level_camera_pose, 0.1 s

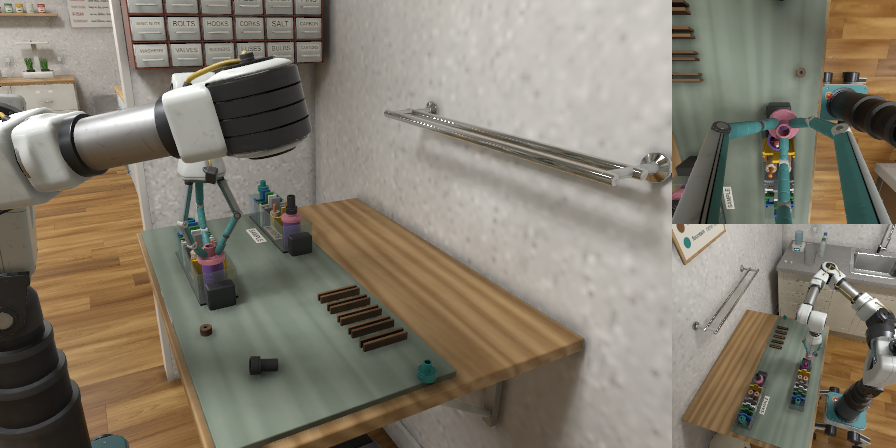R -243 412 886, 0 100 -1, -100 0 6, 17, tips 0 -15 199, 12 8 200, -13 7 199. Base. Camera 1332, 0 38 93, 100 0 0
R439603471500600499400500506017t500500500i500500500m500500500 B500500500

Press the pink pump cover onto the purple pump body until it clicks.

R436600484500600500400500506002t500515495i479487491m521489492
